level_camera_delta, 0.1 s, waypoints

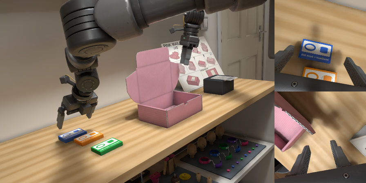R 204 193 1214, -26 96 -4, -17 0 99, 44. L -255 313 884, -40 81 43, 73 0 69, 110. Base. Camera 384, -2 25 97, 100 9 0

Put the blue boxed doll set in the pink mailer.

R496495506500492497500 L492502501499500499500 B500500500
